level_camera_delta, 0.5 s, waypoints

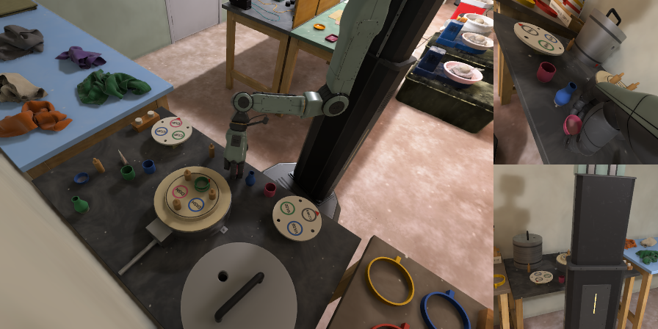R 26 791 616, 0 100 0, -14 0 -99, 41, tips 20 25 149, 31 84 150, 8 85 150, -14 49 79. Base. Camera 816, 6 78 63, 100 -8 0

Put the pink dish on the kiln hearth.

R499481499500500500484t501509498i499497499m500496499r500500494 B500500500
